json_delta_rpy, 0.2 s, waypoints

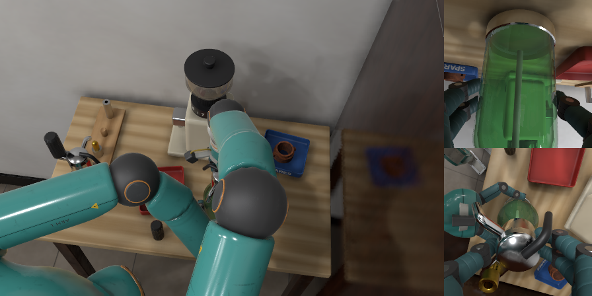R 500 -30 224, 1 0 -100, 67 74 0, 42, tips 0 -30 145, 12 28 146, -12 29 146. L 496 -33 84, 71 47 -52, -56 83 -1, 80, tips 0 48 145, 12 -49 147, -12 -48 146. Base. Camera 62 -255 1142, 47 25 -85, 53 -85 4

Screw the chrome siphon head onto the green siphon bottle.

{"right": {"position": {"x": 1.5, "y": 1.4, "z": 0.0}, "rotation": {"roll": -0.3, "pitch": -0.4, "yaw": -6.4}, "grip": 0.22, "thumb": {"thumb_x": 0.0, "thumb_y": 27.7, "thumb_z": -9.4}, "index": {"index_x": 0.0, "index_y": -21.1, "index_z": -5.9}, "middle": {"middle_x": 0.0, "middle_y": -21.6, "middle_z": -5.9}}, "left": {"position": {"x": 0.0, "y": 0.7, "z": -2.8}, "rotation": {"roll": -0.2, "pitch": 0.2, "yaw": 0.1}, "grip": 0.52, "thumb": {"thumb_x": 0.0, "thumb_y": -29.5, "thumb_z": -4.8}, "index": {"index_x": 0.0, "index_y": 22.8, "index_z": -1.8}, "middle": {"middle_x": 0.0, "middle_y": 24.0, "middle_z": -2.6}}, "base": {"forward": 0.1, "left": -0.1, "turn_left": 0.0}}
